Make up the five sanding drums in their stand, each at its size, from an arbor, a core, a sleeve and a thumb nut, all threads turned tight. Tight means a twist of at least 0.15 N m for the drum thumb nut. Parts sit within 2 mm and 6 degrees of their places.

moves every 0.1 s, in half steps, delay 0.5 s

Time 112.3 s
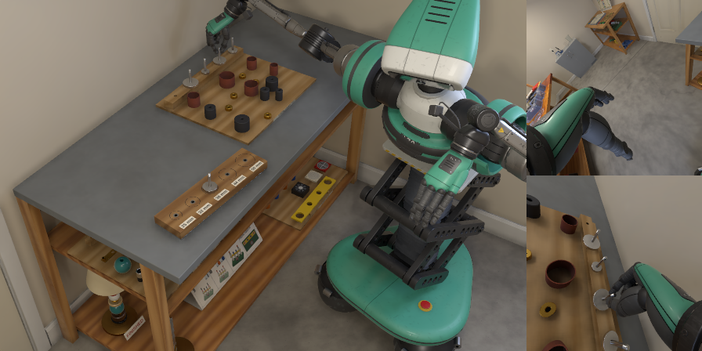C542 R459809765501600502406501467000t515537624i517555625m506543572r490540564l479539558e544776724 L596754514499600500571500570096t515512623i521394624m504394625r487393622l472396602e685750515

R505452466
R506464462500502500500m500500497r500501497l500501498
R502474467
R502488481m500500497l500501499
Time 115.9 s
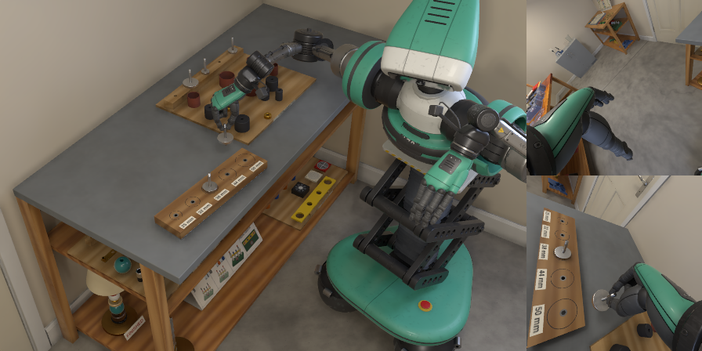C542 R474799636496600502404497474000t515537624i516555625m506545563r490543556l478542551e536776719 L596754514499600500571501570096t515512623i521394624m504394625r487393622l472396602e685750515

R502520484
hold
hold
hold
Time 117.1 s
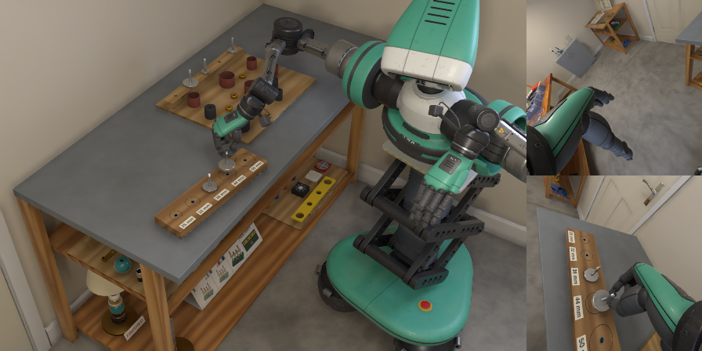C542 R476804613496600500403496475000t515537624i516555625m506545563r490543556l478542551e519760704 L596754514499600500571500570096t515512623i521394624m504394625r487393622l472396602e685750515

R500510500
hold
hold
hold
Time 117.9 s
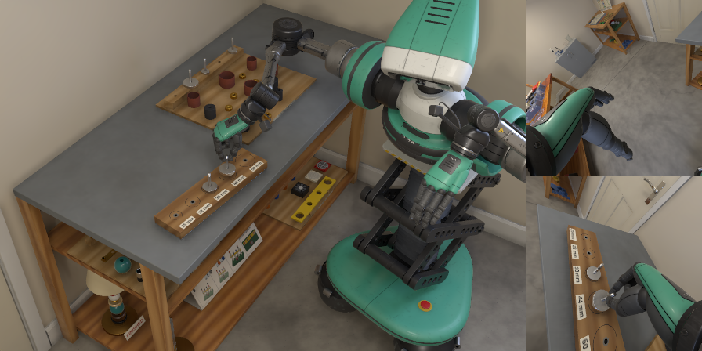C542 R476807613495600500403495475000t516537624i516555625m506545563r490543556l478542551e519760704 L596754514499600500571500570096t515512623i521394624m504394625r487393622l472396602e685750515

hold
R502508501
R502516501
R500520500
R499516502
R499510502
R502504501
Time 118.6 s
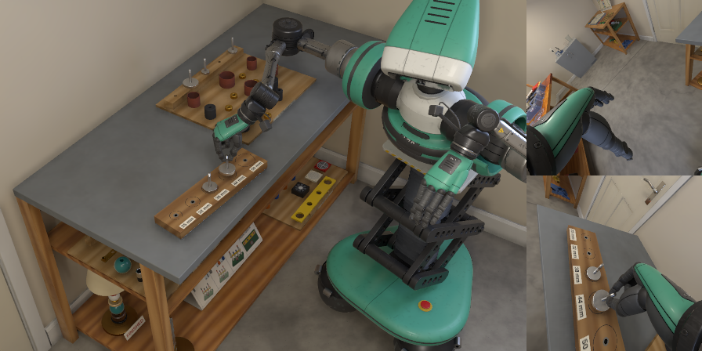C542 R476807613495600500403495475000t516537624i516555625m506545563r490543556l478542551e519760704 L596754514499600500571500570096t515512623i521394624m504394625r487393622l472396602e685750515

hold
hold
R500498500t500507498i501493497
Rt500502499i500498499
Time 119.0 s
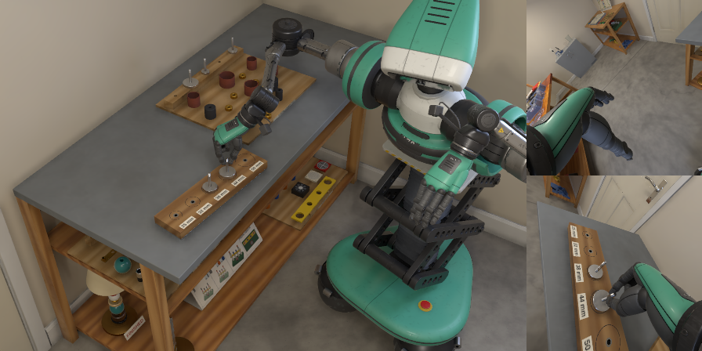C542 R476811613495600500403495475000t516537624i516555625m506545563r490543556l478542551e519761704 L596754514499600500571500570096t515512623i521394624m504394625r487393622l472396602e685750515

Rt500499500i500501500
Ri500501500
R500496500t501498500i500502500
R500492500t501498500i500502500
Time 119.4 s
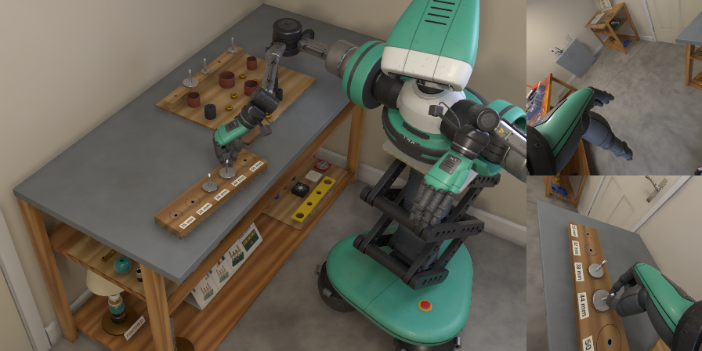C542 R476811613495600500403495475000t516537624i516555625m506545563r490543556l478542551e519761704 L596754514499600500571500570096t515512623i521394624m504394625r487393622l472396602e685750515

R499474504t500494500i499507500m500500502r500499501l500499501
R495458516t500493500i499508500m500501504r500499502
R485460551501500498500t499495500m500499506r500498506l501498505
R474474585m500497506r500499504l501499504e548546553
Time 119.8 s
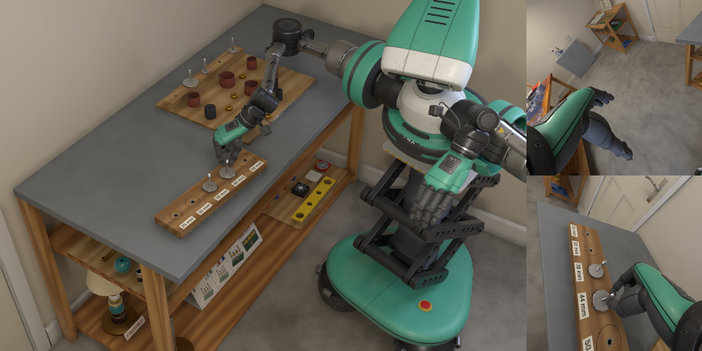C542 R476811613495600500403495475000t515536624i516557625m506545563r490543556l478542551e519761704 L596754514499600500571500570096t515512623i521394624m504394625r487393622l472396602e685750515

R466488607m500498505r500497504l501499506e565556561
R464494613501500498500t500499500m500500505r500499505l500499504
R463494610m500500502l500499504
R464494608501500498500m500500502l500500502
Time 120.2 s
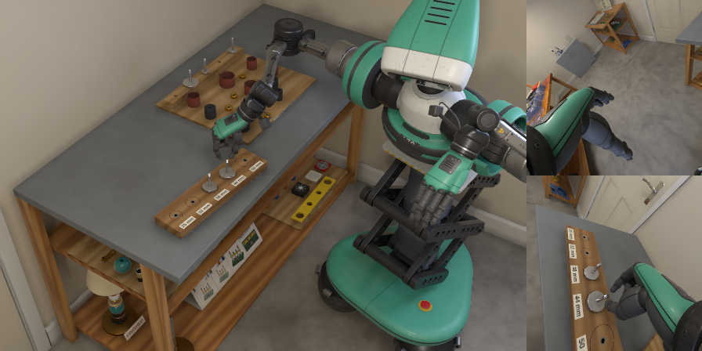C542 R475805615495600500403495475010t516530624i515564625m506545566r490542557l478541551e520761705 L596754514499600500571500570096t515512623i521394624m504394625r487393622l472396602e685750515

R463494610m500500501
R465494611501500498500r500500501e546532519
R466494609501500498500m500501501e536520515
R464494608501500498500e529514512
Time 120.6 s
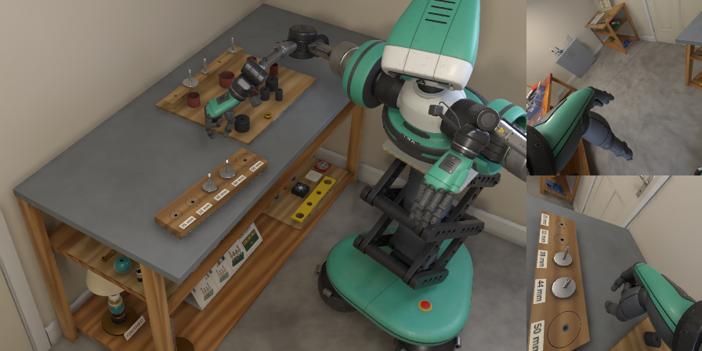C542 R468803637497600500403497475011t515528624i515566625m506543572r490540564l478539558e531772716 L596754514499600500571501570096t515512623i521394624m504394625r487393622l472396602e685750515

R464494608501500498500e522514507
R463494610e515508504
R463494610501500498500
R463494610
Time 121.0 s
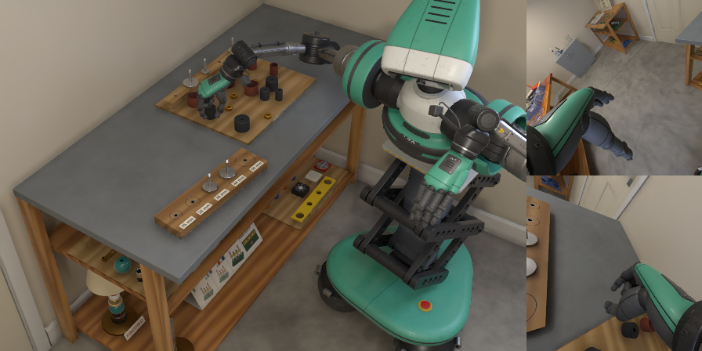C542 R461801659497600500403498475011t515528624i515566625m506543574r490540566l478539559e542781722 L596754514499600500571500570096t515512623i521394624m504394625r487393622l472396602e685750515

R464494608
R464494608
R464492608501500498500
R464494608
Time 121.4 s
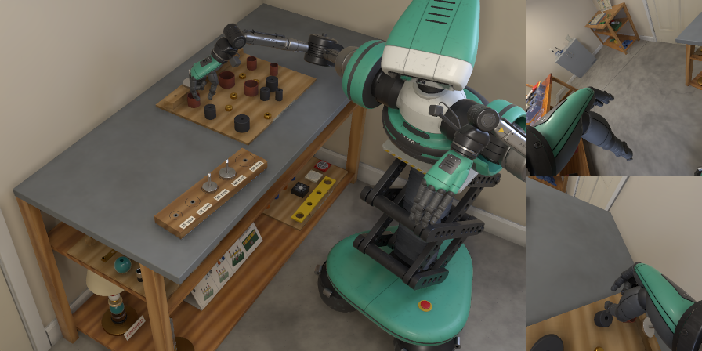C542 R453800682499600500403499475012t515528624i515566625m506544574r490540566l478539559e547783723 L596754514499600500571501570096t515512623i521394624m504394625r487393622l472396602e685750515

R465494604e470470493
R468498596503500500500
R477510570
R485522541
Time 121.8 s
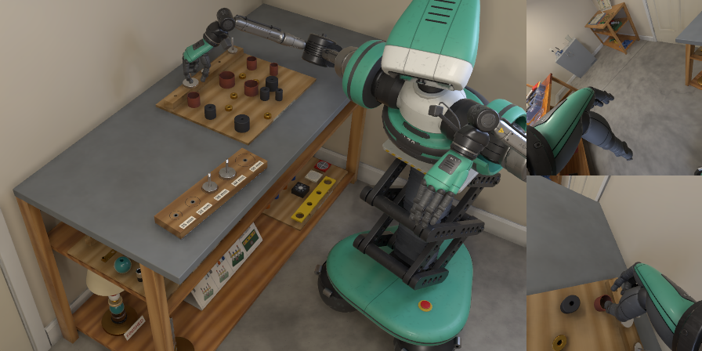C542 R445798704499600500403499475012t515528624i515566625m506544574r490540566l478539559e546783723 L596754514499600500571500570096t515512623i521394624m504394625r487393622l472396602e685750515

R492520517
hold
hold
hold
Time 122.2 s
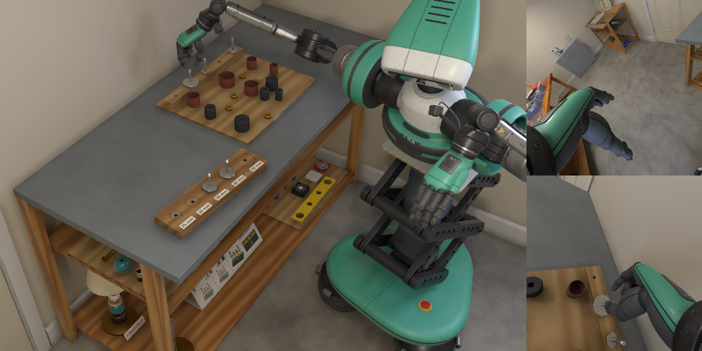C542 R438798725501600501403501475012t515528624i515566625m506544574r490540566l478539559e540778721 L596754514499600500571501570096t515512623i521394624m504394625r487393622l472396602e685750515

hold
hold
hold
R500516500i500498500
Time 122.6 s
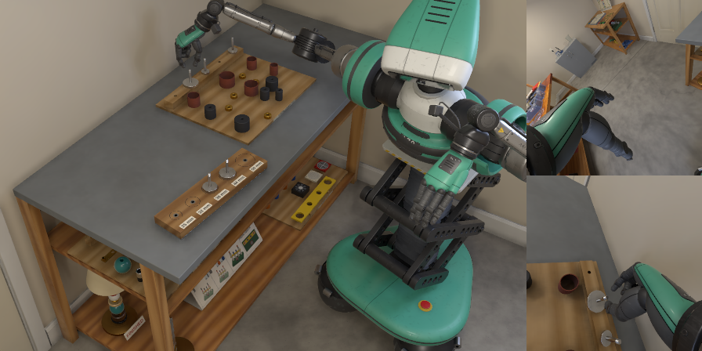C542 R437801728501600501403501475012t515528624i515566625m506544574r490540566l478539559e538777720 L596754514499600500571500570096t515512623i521394624m504394625r487393622l472396602e685750515

R499532502t500505499i500494499m500500499r500500499l501500499
R500540503t500500501i500499500m499500500r500501500l501500500
R500534500t500505499i500496499m500500499r500500499l500500499
R501522498t500499501i500502501m500500501r500500501l500500501
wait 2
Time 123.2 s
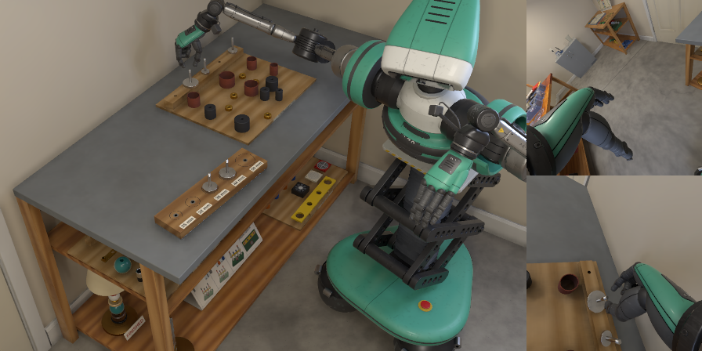C542 R437802728500600502403501475012t515528624i515566625m506544574r490540566l478539559e538777720 L596754514499600500571500570096t515512623i521394624m504394625r487393622l472396602e685750515

Ri500501500
Rt500504500i500496500
Rt500506500i501493500
Rt500506500
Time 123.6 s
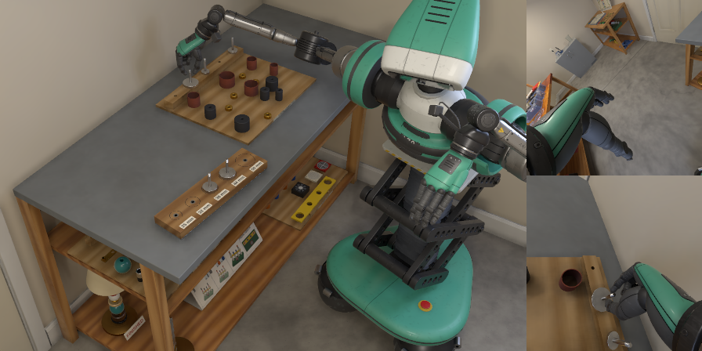C542 R437809728501600502403501475006t515531624i515562625m506544574r490540566l479539559e540779720 L596754514499600500571500570096t515512623i521394624m504394625r487393622l472396602e685750515

Rt500505500i501493500
Rt500505500i501493500
Rt500505499i501493499
R500500503t500504499i500495498r500500499
Rt501508497i501492497m500500498r500500498l500500498
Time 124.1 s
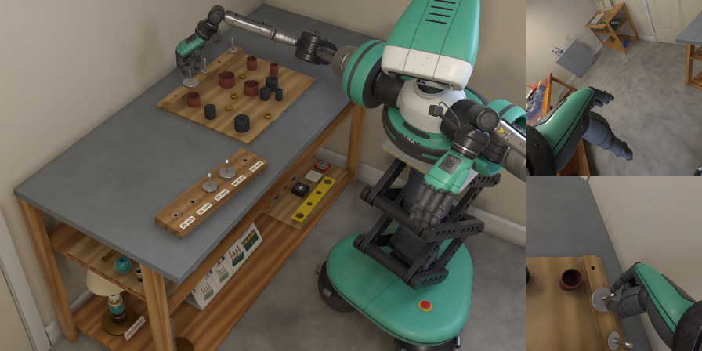C542 R437809728500600501403501475003t515533625i516560626m506544575r490540566l479539560e540780720 L596754514499600500571500570096t515512623i521394624m504394625r487393622l472396602e685750515

Rt501511496i501489496m500500497r500500497
Ri502489496r500500497l501500497
R501494498t501511497i502488496m500500497r500500497
R504468495m500500497r500500497l501501497
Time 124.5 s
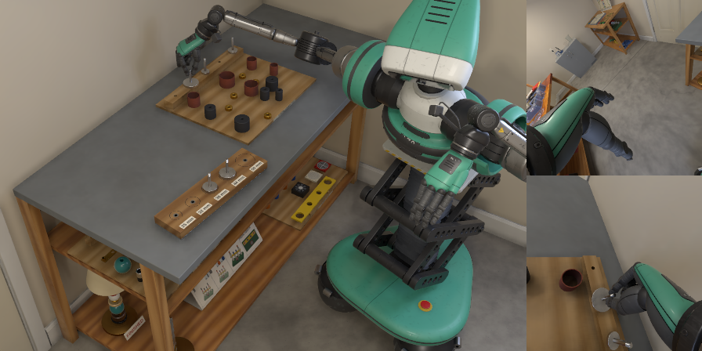C542 R437809728500600501403501475000t515536625i517555627m506544575r490540566l479539560e540779720 L596754514499600500571500570096t515512623i521394624m504394625r487393622l472396602e685750515

R507442488499496502500m500500497r500500497
R513438472499492502500
R520454463500490500500t501511496m500500497r500500497l500500498
R516474472e510496507
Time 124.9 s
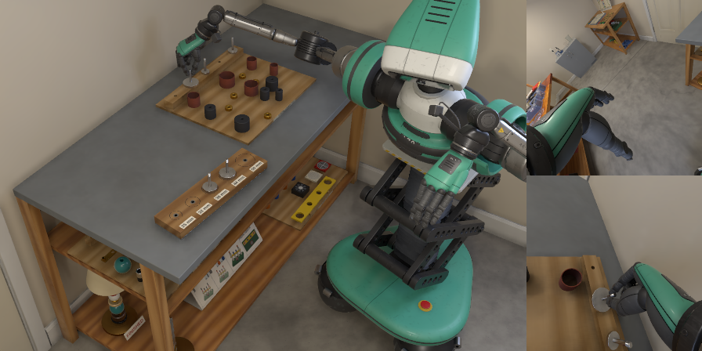C542 R437809729500600501403501475000t515537624i516555626m506544572r490540563l479539557e540779720 L596754514499600500571500570096t515512623i521394624m504394625r487393622l472396602e685750515

hold
Rm500500497r500501498l500500498
R500498500498498499500
hold
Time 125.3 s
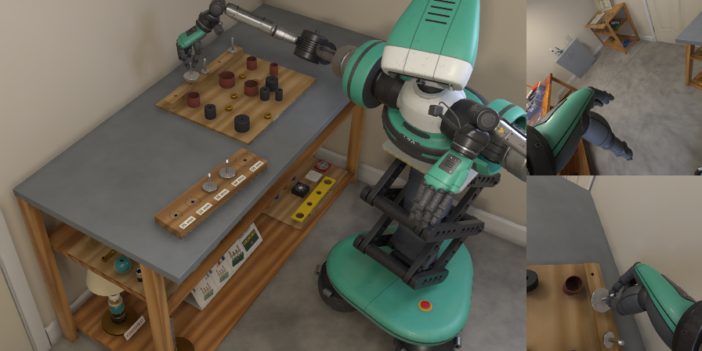C542 R439799725499600501404500471000t515537625i516555626m506544569r490540560l479540555e539779720 L596754514499600500571500570096t515512623i521394624m504394625r487393622l472396602e685750515

Rm500501498r499501499l500501499
R501500496
R513500472500492500500
R528500446499484502500r500502499
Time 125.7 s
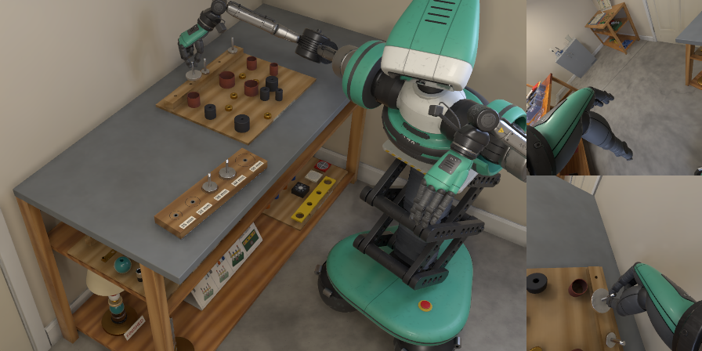C542 R440797722500600501405500470000t515537624i516555626m506544565r491540558l479540552e541778721 L596754514500600500571500570096t515512623i521394624m504394625r487393622l472396602e685750515

R543498419499478502500
R550500405499474502500
R554500398498472499500
R552500397498472499500e524516505
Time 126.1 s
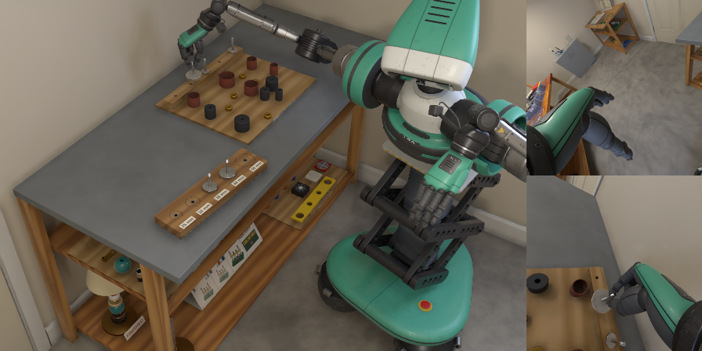C542 R441797721500600501405501469000t515537624i516555626m506545563r490541556l478541551e540778721 L596754514499600500571500570096t515512623i521394624m504394625r487393622l472396602e685750515

R552500397497472500500e519512504
R553500395497470500500e515508504
R555500396497470500500
R553500395498470499500
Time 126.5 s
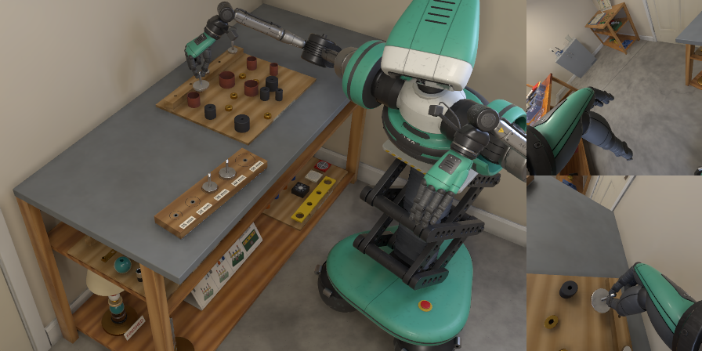C542 R449798705499600501411499453000t515537624i516555626m506545563r490543556l478541551e546783723 L596754514500600500571500570096t515512623i521394624m504394625r487393622l472396602e685750515

R552500397498472499500
R552500397497472500500
R555500396497470500500
R553500395497470500500e484488498
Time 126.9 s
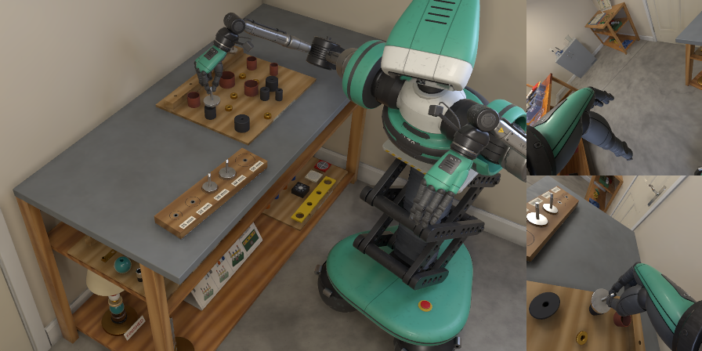C542 R460798683499600500423499437000t515537624i516555626m506545563r490543556l478541551e550786723 L596754514500600500571500570096t515512623i521394624m504394625r487393622l472396602e685750515

R552500397497472500500
R551500398499472502500
R550500403499472502500
R546502412497476500500
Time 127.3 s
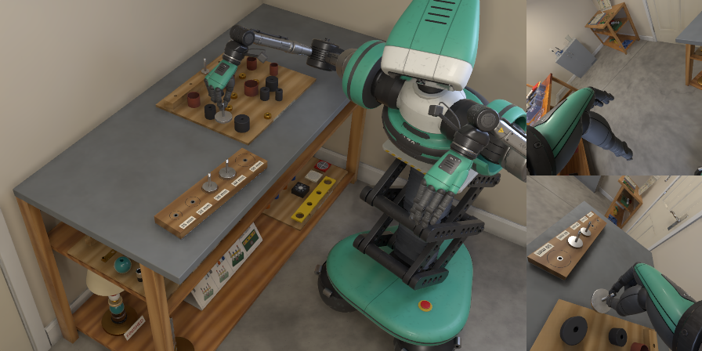C542 R471799662499600499437498422000t515537624i516555626m506545563r490543556l478541551e550788723 L596754514500600500571500570096t515512623i521394624m504394625r487393622l472396602e685750515

R532514437497482500500
R520526463
R509522484500496500500
hold
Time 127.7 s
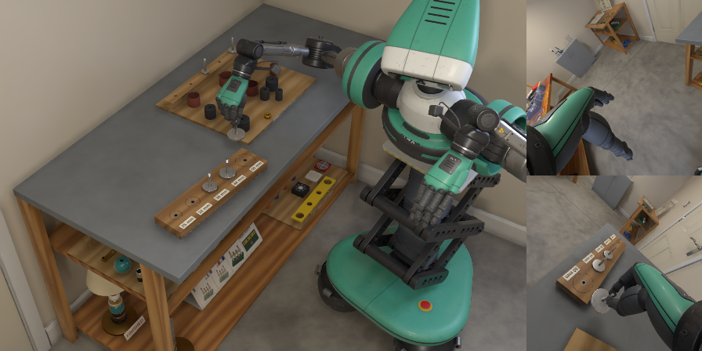C542 R482799641498600498454498411000t515537624i516555626m506545563r490543556l478541551e545785722 L596754514500600500571500570096t515512623i521394624m504394625r487393622l472396602e685750515

hold
hold
Rt503511497
hold
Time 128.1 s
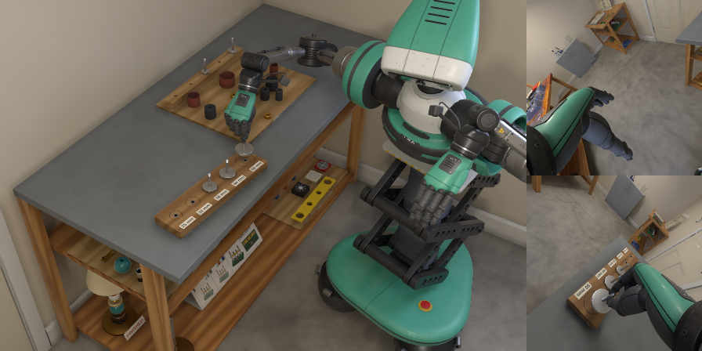C542 R489803629498600497464497407000t515537624i516555626m506545563r490543556l478541551e540782720 L596754514499600500571500570096t515512623i521394624m504394625r487393622l472396602e685750515

hold
R500504500498500503500
R500510500497500508500e514506505
R502512501e514502508
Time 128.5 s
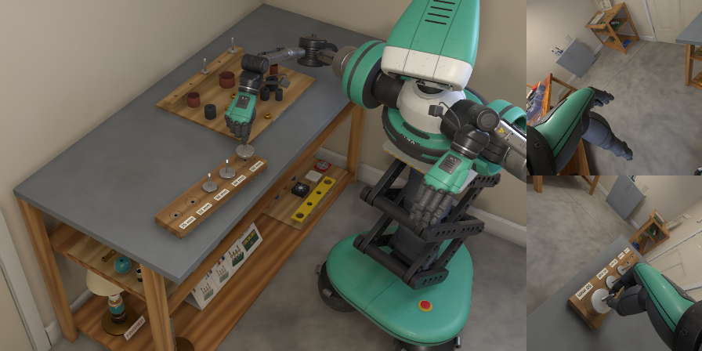C542 R489803629498600498464497407000t515537624i516555626m506545563r490543556l478541551e540782720 L596754514499600500571500570096t515512623i521394624m504394625r487393622l472396602e685750515

R502510501
R500512500
R500510500
R500506500
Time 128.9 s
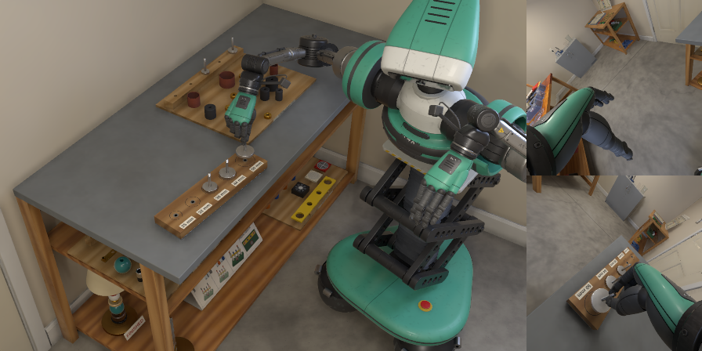C542 R488804629497600497464496407000t516537625i516555626m506545563r490543556l478541551e541783720 L596754514499600500571500570096t515512623i521394624m504394625r487393622l472396602e685750515

hold
hold
hold
hold
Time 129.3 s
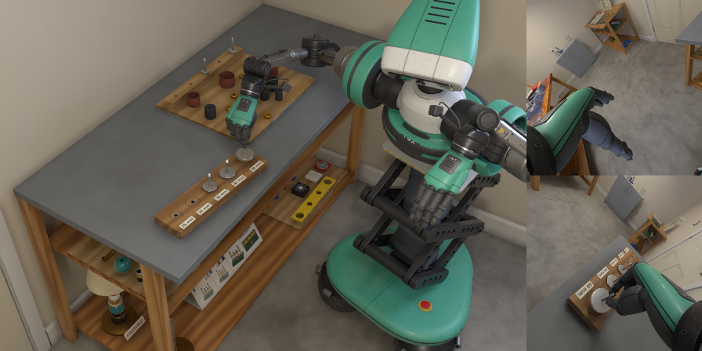C542 R489806629495600496465495407000t516537625i516555626m506545563r490543556l478541551e543783721 L596754514499600500571500570096t515512623i521394624m504394625r487393622l472396602e685750515

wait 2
R502506501
R502514501t501511497
R500520500
R500518500
hold
R500502500
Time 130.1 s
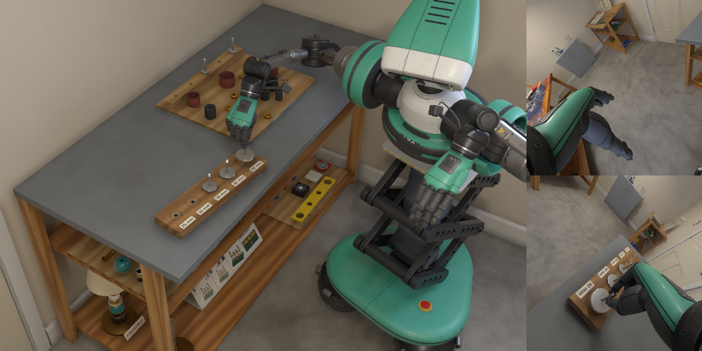C542 R488807629495600496465495407000t516537625i516555626m506545563r490543556l478541551e543783721 L596754514499600500571500570096t515512623i521394624m504394625r487393622l472396602e685750515

R500500500
hold
Rt501508497i501491497
Rt500503499i500497499
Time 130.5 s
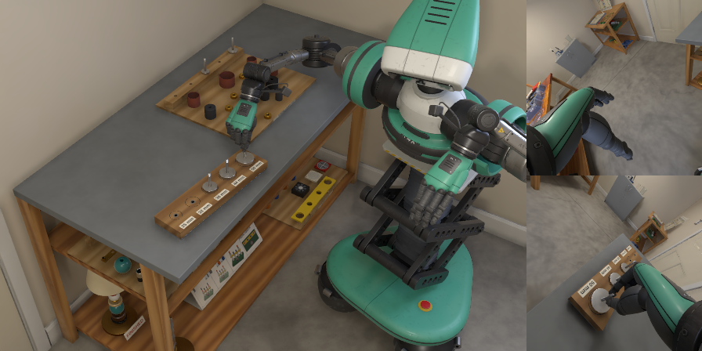C542 R489810629495600496465495407000t515537625i516555626m506545563r490543556l478541551e544784722 L596754514499600500571500570096t515512623i521394624m504394625r487393622l472396602e685750515

R500498500t500499500i500501500
Rt500499500i500501500
Rt500498500i500502500
R500498500t500498500i500502500
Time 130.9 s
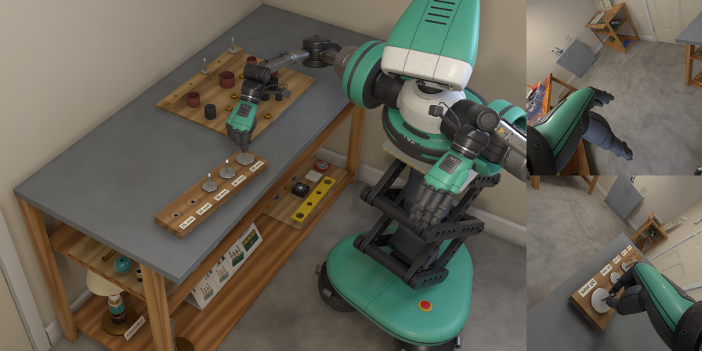C542 R489811629495600496465494407000t515537625i516555626m506545563r490543556l478541551e544784722 L596754514499600500571500570096t515512623i521394624m504394625r487393622l472396602e685750515

R502494501t500495500i499506500m500500502r500499501l500499501
R500474503t500492499i499510499m500500504r500499502l501498503
R498454509t500494499i499508499m500499504r500498506l500498505
R489446534500506500500m500499507r500499504
R479454564500512497500t500499500i500501500m500500504r500497504l500500502
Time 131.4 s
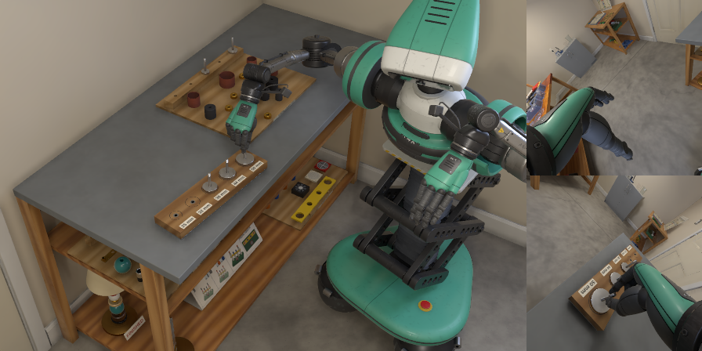C542 R489811629495600496465495407001t515535625i516557626m506545563r490543556l478541551e544784722 L596754514499600500571500570096t515512623i521394624m504394625r487393622l472396602e685750515

R470472590500516497500m500501504r500498503l501500502
R466488599501516498500m500500502r500499503e537518510
R465496604502516497500m500500502r500500502e536516509
R465498604502518497500m500500502r500500502l500500502e530512507
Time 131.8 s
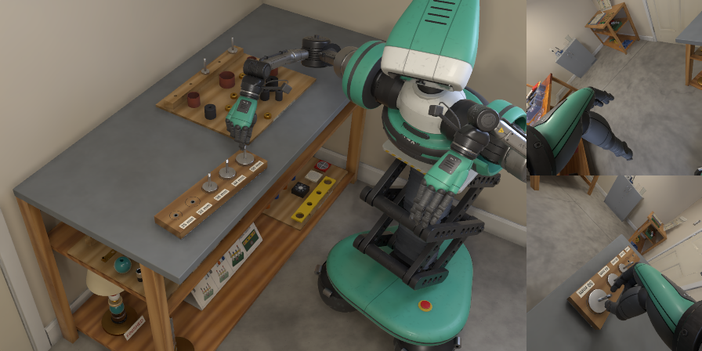C542 R488806630495600496465494407011t515529624i515565625m507545566r490542558l479539554e543784721 L596754514499600500571500570096t515512623i521394624m504394625r487393622l472396602e685750515

R465498604502518497500r500500502e524510505
R465500604502518497500m500500502r500501501l500500502e521508506
R465498604501518498500r500501501e515504504
R464498605501518498500e509498504
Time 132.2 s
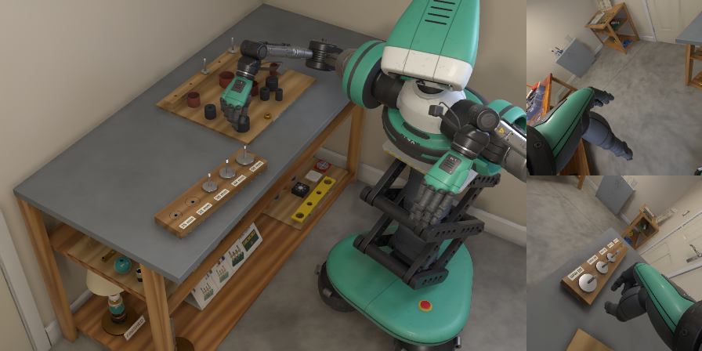C542 R483799646495600496455494411013t515527624i515566625m507544571r490539563l479539557e549788722 L596754514499600500571500570096t515512623i521394624m504394625r487393622l472396602e685750515

R465496604503518500500
R465498604503518500500
R465498604504518498500
R465498604502516497500
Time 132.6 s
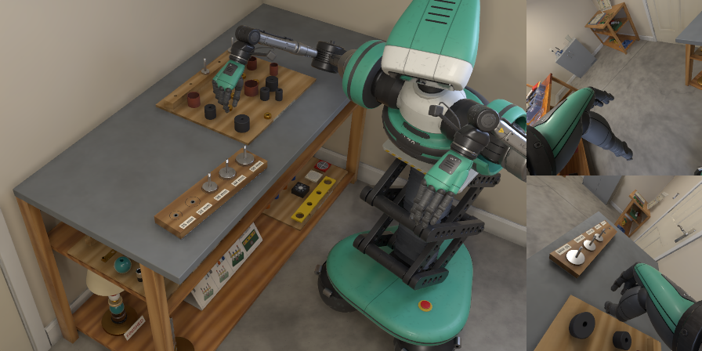C542 R475799667497600497445496417013t515527624i515566625m507544573r490539565l478539559e554790724 L596754514499600500571500570096t515512623i521394624m504394625r487393622l472396602e685750515

R465496604503516500500
R465496604503518500500
R464496603503518500500
R465498604503518500500e472466501
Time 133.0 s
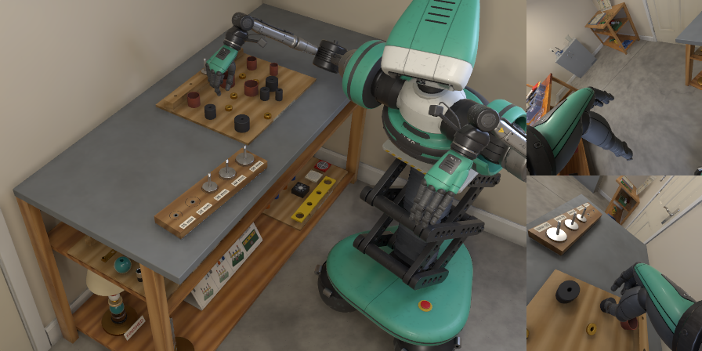C542 R468798689498600498434497425012t515527624i515566625m507544574r490540566l479539560e555790724 L596754514499600500571500570096t515512623i521394624m504394625r487393622l472396602e685750515

R465498604503518500500
R464498603504518498500
R464496598503518500500
R468500591504516501500
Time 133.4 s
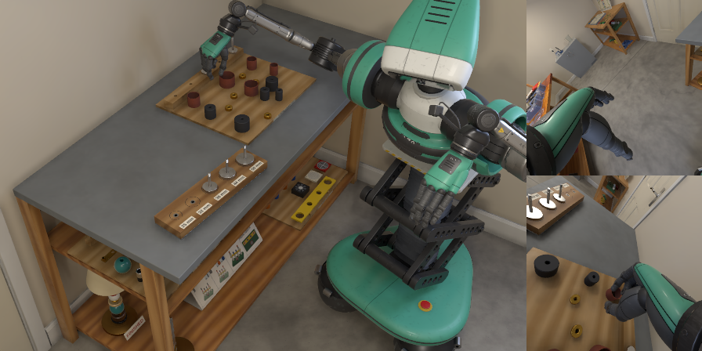C542 R461798711499600499425499433012t515527624i515566625m507544574r490540566l479539560e552787724 L596754514499600500571501570096t515512623i521394624m504394625r487393622l472396602e685750515

R478514566504512501500
R487524538
R494518515
R498506503502502501500
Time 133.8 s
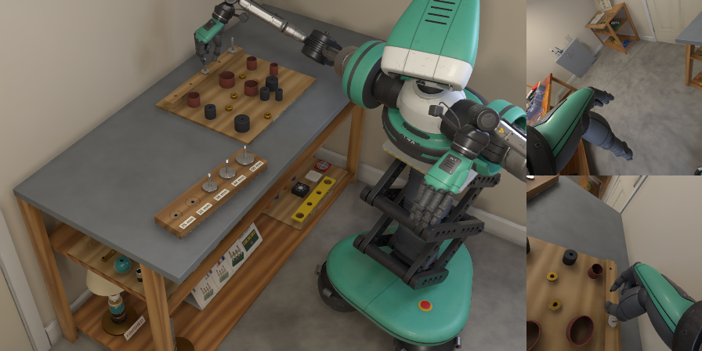C542 R453797732500600500418500443012t515527624i515566625m507544574r490540566l479539560e545780723 L596754514499600500571501570096t515512623i521394624m504394625r487393622l472396602e685750515

R498500499
hold
hold
hold
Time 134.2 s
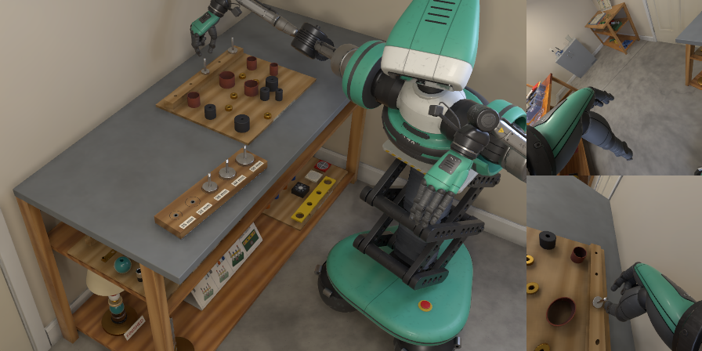C542 R449800746500600501413501450012t515527624i515566625m507544574r490540566l479539560e537773720 L596754514499600500571501570096t515512623i521394624m504394625r487393622l472396602e685750515

hold
R500516500t500502500i500498500
R499532502500498500500t500506499i500494499m500499498r500500498l500500499
R499540502t500501500i500498500m500499500r499500500l501500500
R497534500t500505499i500495499m500500499r500500499l500500499
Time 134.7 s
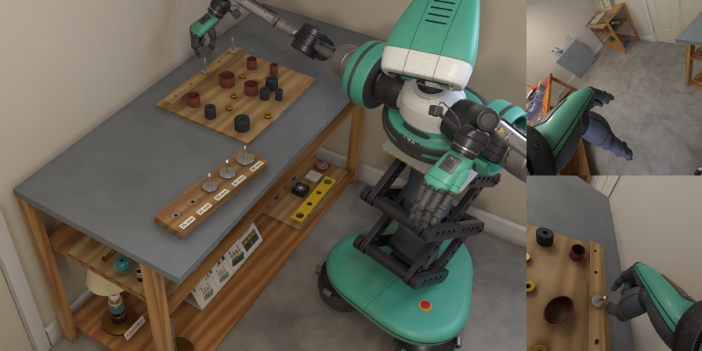C542 R448801746500600501413501451012t515527624i515566625m507544574r490540566l479539560e537773720 L596754514499600500571500570096t515512623i521394624m504394625r487393622l472396602e685750515

R500520500t500498501i500502501m499500501r500500501l500500501
Ri500502500
hold
Rt500499500
